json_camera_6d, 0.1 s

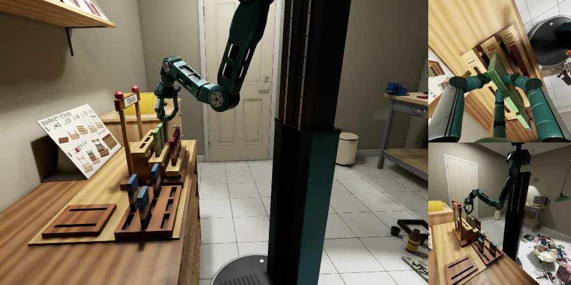R -219 -114 1077, -9 93 35, 53 34 -78, 25, tips 0 -24 152, 13 8 151, -21 12 153. Base. Camera 472, -3 -95 -32
{"arm": {"position": [-0.219, -0.114, 1.077], "rotation": [0.846, -0.116, 0.521, 0.526, 0.342, -0.778], "gripper": 0.025, "thumb": [0.000, -0.024, 0.152], "index": [0.013, 0.008, 0.151], "middle": [-0.021, 0.012, 0.153]}, "base": [0.000, 0.000, 0.000]}

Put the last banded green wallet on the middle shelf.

{"arm": {"position": [-0.218, -0.109, 1.077], "rotation": [0.846, -0.116, 0.521, 0.526, 0.344, -0.778], "gripper": 0.010, "thumb": [0.000, -0.020, 0.151], "index": [0.003, 0.001, 0.145], "middle": [-0.013, 0.008, 0.150]}, "base": [0.000, 0.000, 0.000]}
